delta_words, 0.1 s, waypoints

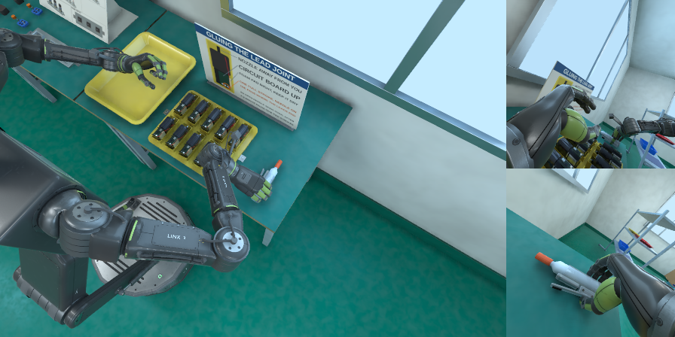R 29 974 308, 31 95 -4, 81 -28 -51, 43, tips 15 17 125, 21 75 126, 4 75 126, -13 75 122, -28 71 109. L -313 802 619, 58 13 -80, -74 50 -45, 31, tips 15 -24 125, 24 -69 125, 7 -69 125, -10 -41 66, -22 -39 59. Base. Camera 1797, 0 93 36, 100 0 0

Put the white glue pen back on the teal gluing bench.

R down 2 tipaway 0 open 19t500490500i500510500m500509500r500510500l500515500 L right 1 down 1 open 1t500500500i500500500m500500500r500500499l500500500 B500500500
